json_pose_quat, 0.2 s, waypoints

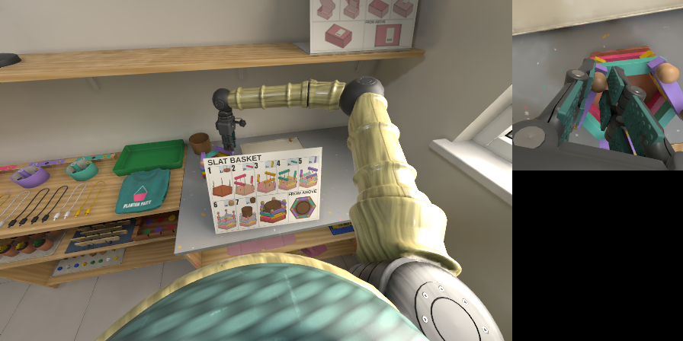R 800 -135 119, 0 0 -100, -84 55 0, 17. Base. Head -20 47. Camera 124 -28 657, 64 -23 -73, -34 -94 0
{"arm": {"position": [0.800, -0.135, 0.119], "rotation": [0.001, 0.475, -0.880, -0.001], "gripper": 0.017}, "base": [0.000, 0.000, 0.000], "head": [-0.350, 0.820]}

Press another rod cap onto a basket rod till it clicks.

{"arm": {"position": [0.801, -0.134, 0.108], "rotation": [0.000, 0.474, -0.881, -0.002], "gripper": 0.000}}
